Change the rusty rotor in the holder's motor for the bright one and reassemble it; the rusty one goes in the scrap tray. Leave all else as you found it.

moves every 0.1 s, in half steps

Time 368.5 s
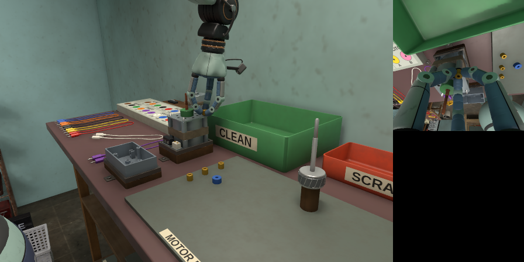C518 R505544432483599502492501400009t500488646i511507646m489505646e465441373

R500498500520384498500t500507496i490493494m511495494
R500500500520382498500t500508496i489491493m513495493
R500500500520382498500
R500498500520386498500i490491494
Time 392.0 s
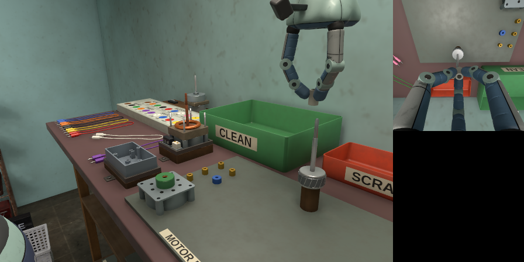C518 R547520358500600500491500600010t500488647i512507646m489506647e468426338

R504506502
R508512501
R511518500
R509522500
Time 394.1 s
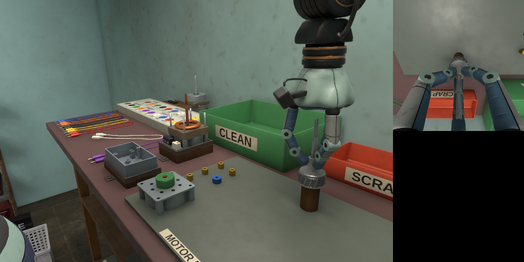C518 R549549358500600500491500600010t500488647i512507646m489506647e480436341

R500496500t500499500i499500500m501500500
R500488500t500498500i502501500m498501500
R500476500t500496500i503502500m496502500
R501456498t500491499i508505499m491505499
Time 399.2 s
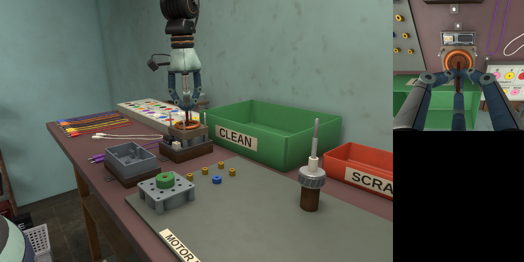C518 R493541434500600499491501600001t500491645i507505645m493505645e454432372

hold
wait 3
R500484500
R500470500
R500462500i475483478m526482477
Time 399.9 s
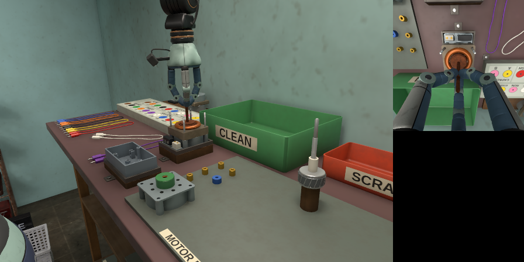C518 R493537434500600499491501600001t500491645i507505645m493505645e453431371

R500456500
R500454500
R500454500
R500450500
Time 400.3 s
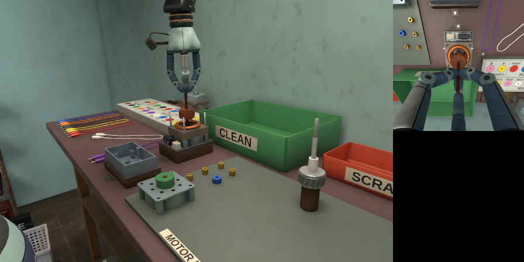C518 R493528434500600499491501600001t500491645i507505645m493504645e451428369

R500444500
R499436497
R500432500
R500444500
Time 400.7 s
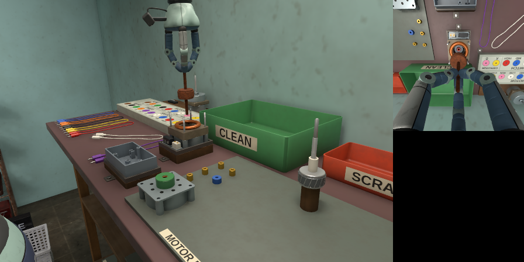C518 R493514434500600500491500600001t500491645i507505645m493504645e449425365

R500462500
R500480500
hold
hold
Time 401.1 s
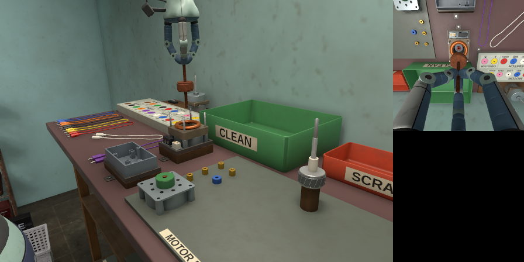C518 R493511434500600499491501600001t500491645i507505645m493504645e448424364

hold
hold
hold
R500500500
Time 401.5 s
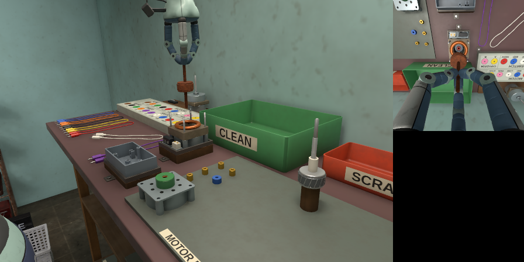C518 R493511434500600499491501600001t500491645i507505645m493504645e448424364

Ri475482478m525483477
hold
hold
R515500491501496498500
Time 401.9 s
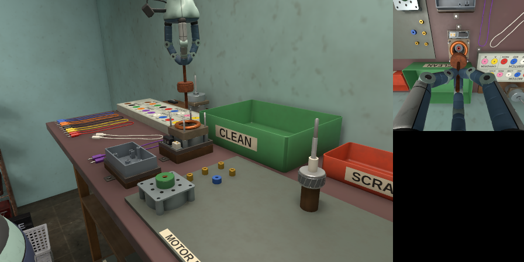C518 R494511434500600499490501600001t500490646i507504645m493504645e448424364

R533500479499492497500
R558502467495486496500
R577504457494482493500
R591504452494478493500
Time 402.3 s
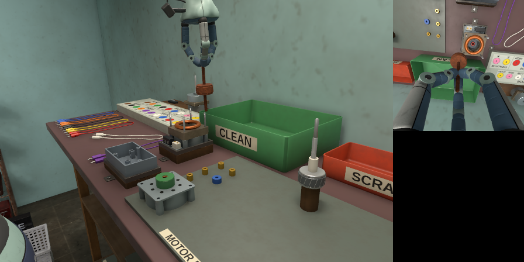C518 R508512426504600497479504598001t500490646i507504645m493504645e452426363

R594502449492476492500
R596504446491476492500
R598506447491476492500
R597506448492474492500
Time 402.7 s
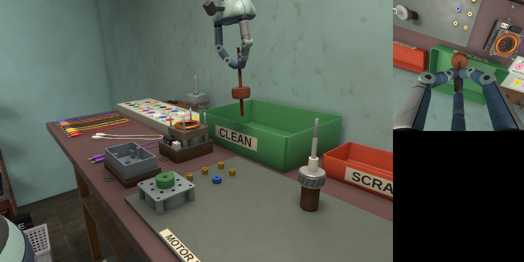C518 R529514415510599492462511592001t500490646i507504645m493504645e460429362

R598508447491474492500
R595510448490476489500
R594512449490476487500
R594512449490476487500
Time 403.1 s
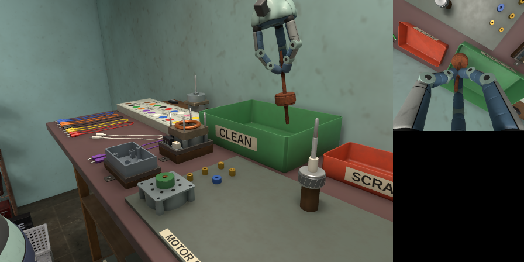C518 R550516403519597488446520582001t500490646i507504645m493504645e469435361

R594514449488476488500t500523484i476482478m524483478
R597518448488476488500
R594518449489478486500
R595518448487478485500
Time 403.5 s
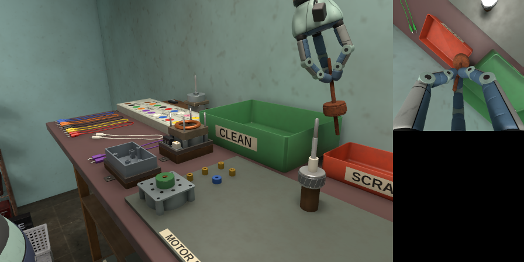C518 R571520392529594484435532569001t500490646i508502645m494503645e478442359

R594520449485476485500t500524484i475485479m524483479
R590534454482478481500
R579548460479482478500
R548570475474490474500
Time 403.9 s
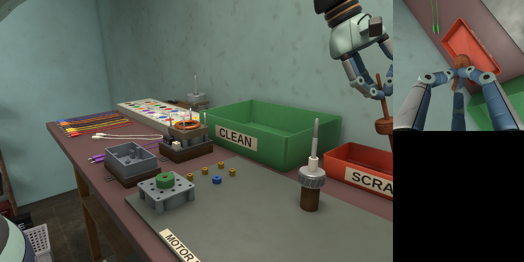C518 R590529381544587476432550554001t500490646i508502645m494504644e486452358

R521588492472496470500
R502590505471500468500i474486479m523483480
R497582507471502468500
R495572507473502471500
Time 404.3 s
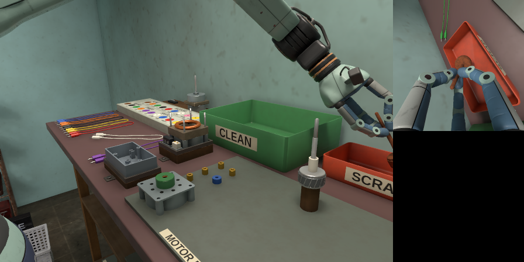C518 R591548381561568459445573540001t500490646i508502645m494504644e488461365

R497556507476502474500m522482481
R498540505483502479500
R498532504489500484500t500519488i479490485m518487486
R498518499t500507497i492496496m506495496
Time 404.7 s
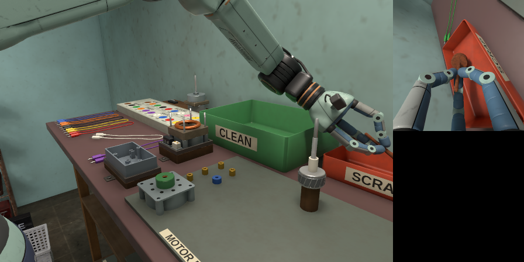C518 R591555381568554451456584532001t500490646i508502645m494504645e489471371

Rt500499500i501500500m499500500
R500500500t500496500i503501500m497501500
Rt500495500i504502500m496502500
Rt500489500i509506500m489506500
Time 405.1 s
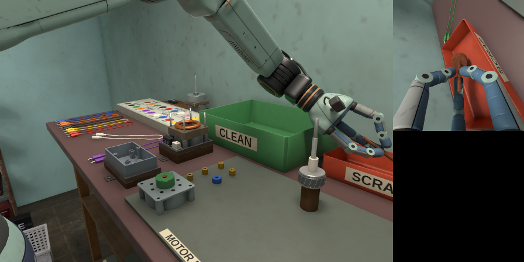C518 R591556381569554452456584532010t500486646i512504646m490506645e489472371

Rt500491500i510508500m488506500
Ri507506501m491505501
Rt500498500i503503501m496502501
Rt500500501i500501501
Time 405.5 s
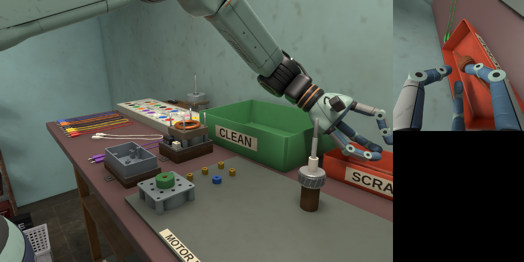C518 R591556381569554452456584532029t500478646i520511646m480511646e489472371

hold
Ri499500500
hold
hold
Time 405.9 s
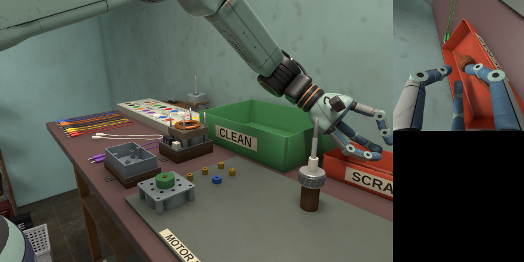C518 R591556381569554452456584532029t500478647i519511647m480511646e489472371

R497494501503500503500
R495486502507502509500
R488476502514502517500
R481466498521504522500
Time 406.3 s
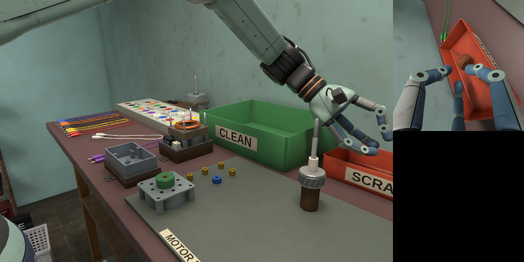C518 R589552382563564455449577539028t500478647i519511647m480511646e489468370

R470458489528510521500
R459458480532516521500
R450456469538524519500
R444458463538530519500
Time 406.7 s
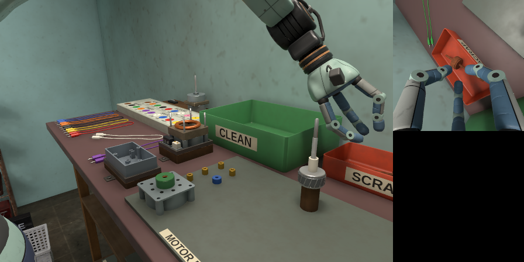C518 R580543377548581466447557563028t500478647i519511647m480511646e485452362

R440456458538532519500
R440458457537534520500
R440458457534536521500
R440458457532538523500
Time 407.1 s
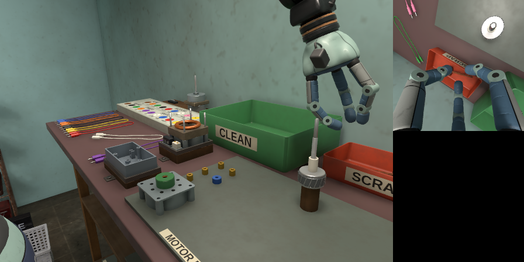C518 R566534369529594480460531586028t500478647i519511647m480511646e478438351

R440458458529538524500
R440460458527538527500
R443462460526536526500
R450466465522532525500
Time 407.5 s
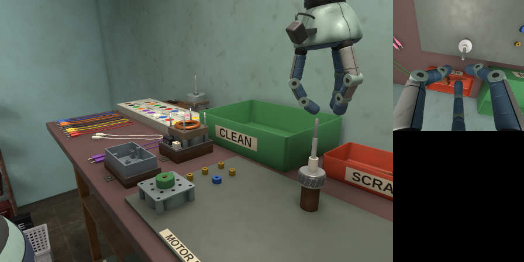C518 R553526360508600495482507598028t500478647i519511647m480511646e472429342

R463482475514524519500
R479500484508514512500
R491506492503506508500
R497502497
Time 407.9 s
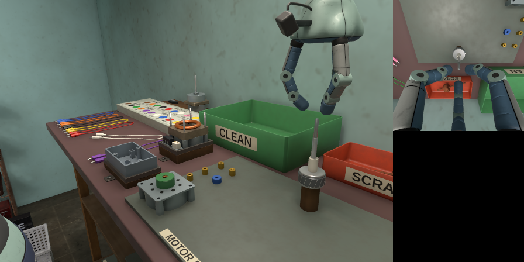C518 R549525358500600500490500600028t500478647i519511647m480511646e471428339

hold
hold
R499516502
R501534503t500507500i495497500m504497500
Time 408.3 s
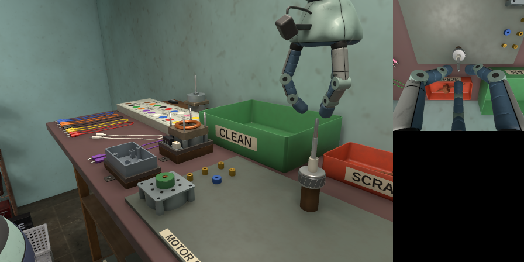C518 R549527358500600500490500600028t500478647i519511647m481511646e472428339

R501550503t500511500i490494500m510494500
R500556500t500506500
R498552499t500506500i495497500m504498500
R500538500t500502499i498499499
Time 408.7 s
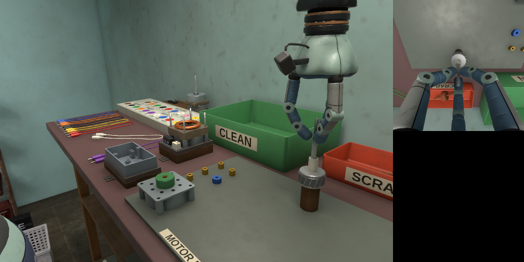C518 R549538358500600500490500600009t500488647i511506647m489506646e476432340

R500522500t500508497i493496496m506497496
Rt500512494i486492491m514492492
Rt500517491i480489487m520488487
Rt500517490i480488485m520489486
Rt500515491i482489487m518490488
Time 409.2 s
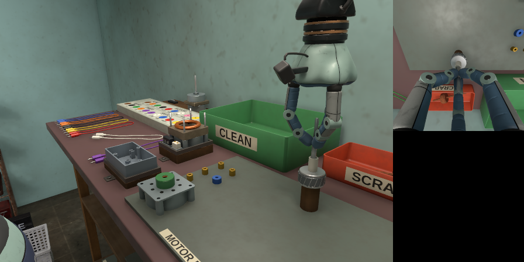C518 R549540358500600500490500600002t500492645i508504645m491505645e477433341

Ri481489487m519489487
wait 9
R500498500
hold
hold
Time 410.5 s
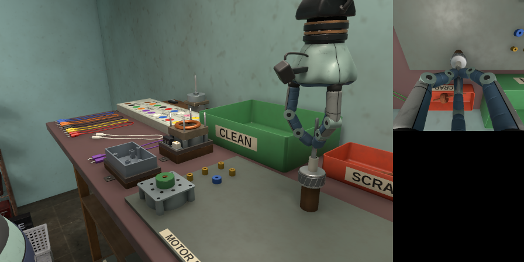C518 R549540358500600500490500600002t500492645i507504645m491505645e477433341

R500488500
R500478500
R500464500
R500448500t500516490i480489485m521489485
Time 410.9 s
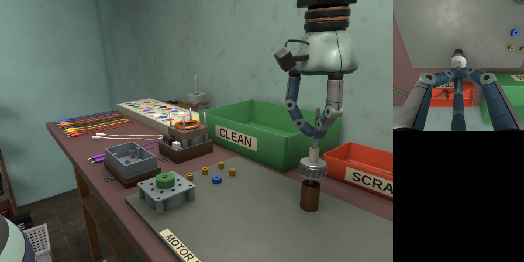C518 R549535358500600500490500600002t500492645i507504645m491505645e475431340

R499434502t500518488i477488482m523487482
R498428505t500521486i475486479m526486479
R491426511i474485478m527485478
R484428521
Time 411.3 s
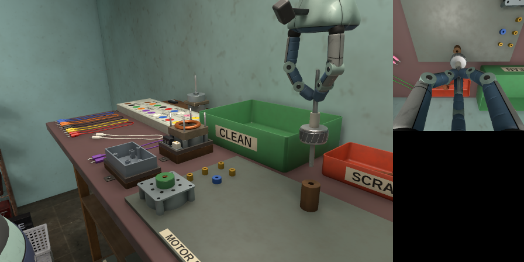C518 R548519360500600500490500600001t500492645i507504645m491505645e470427339

R472436540
R460446557
R446460573
R438476582500500500500
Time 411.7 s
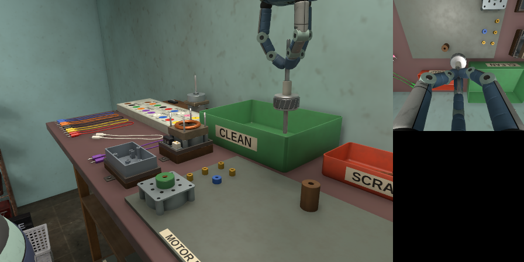C518 R538509373500600499490501600001t500492645i507503645m492505645e462422342

R436490588
R436496588
R436498588i473487478
R436498588
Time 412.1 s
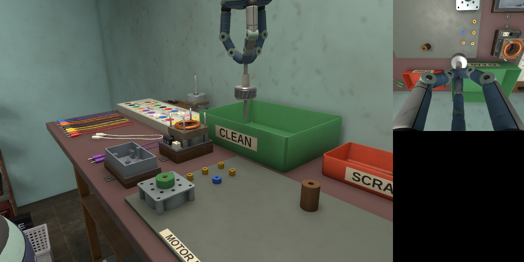C518 R524509392500600499490501600001t500492645i507503645m492505645e455420346

R435500589
R435500589
R436498588
R435498589
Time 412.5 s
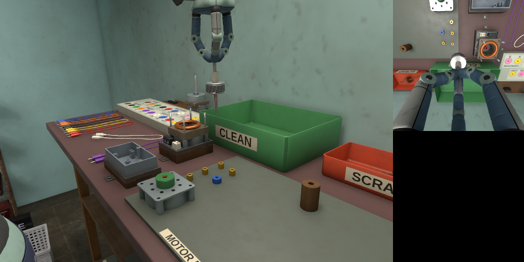C518 R509509412500600499490501600001t500492645i507504645m492505645e451420353

R435498589
R438498582
R446500573
R457504558
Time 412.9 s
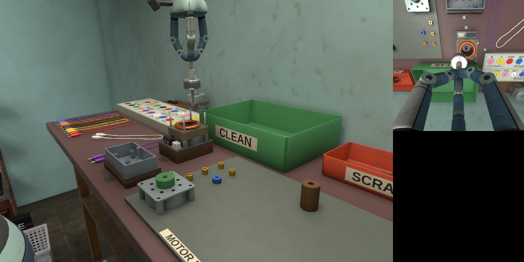C518 R497509429500600499490501600001t500492645i507504645m492505645e449422360

R471514542
R483528525
R491540511
R497546503
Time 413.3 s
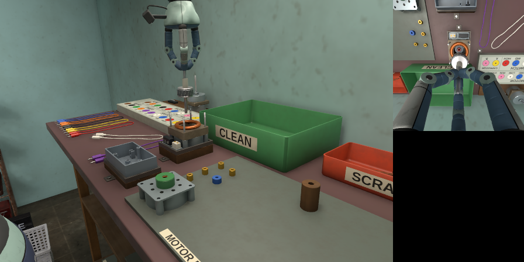C518 R493516434500600499490501600001t500492645i507504645m492505645e449425365

R498544499
R500536500501500498500
R500524500
R500510500
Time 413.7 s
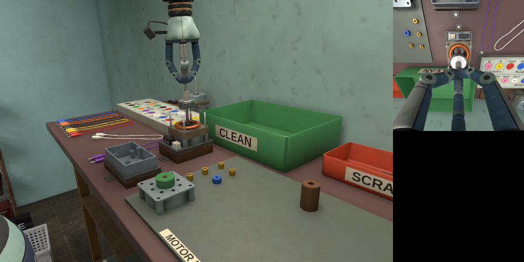C518 R493523434500600499490501600001t500492645i507504645m492505645e450427367

R500502500
hold
Ri472488478
hold
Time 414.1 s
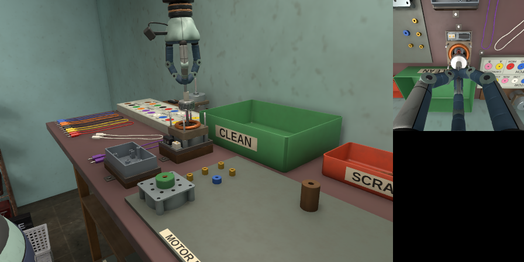C518 R493524434500600500490501600001t500493645i507504645m491505645e450427367

hold
hold
hold
R500500500
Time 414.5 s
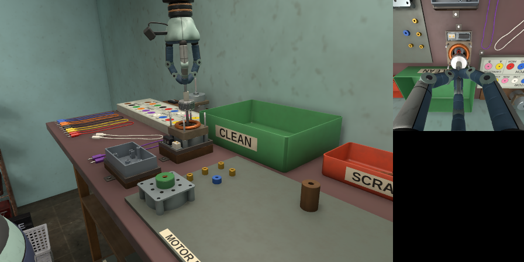C518 R493524434500600500490500600001t500493645i507504645m491505645e450427367

R501504498
R501508498
R501510498
R498510499
